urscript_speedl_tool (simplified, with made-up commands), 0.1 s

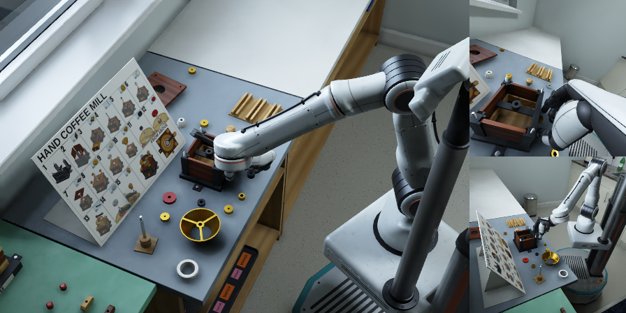R -1 1343 1163, -20 97 15, 58 0 82, 38, tips 22 37 177, 34 96 178, 9 96 178, -14 57 94, -31 55 85. Base. Camera 1389, 0 74 67, 100 1 0

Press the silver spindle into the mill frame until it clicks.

speedl(in_tool([-0.057, 0.013, -0.020, 0.00, 0.00, 0.00]), a=5)
rq_move(183)
set_thumb([-0.013, 0.000, -0.001])
set_index([-0.010, 0.003, 0.001])
set_middle([0.000, 0.000, 0.000])
set_ring([0.000, 0.000, 0.000])
set_little([0.000, 0.000, 0.000])
set_base([0.000, 0.000, 0.00])
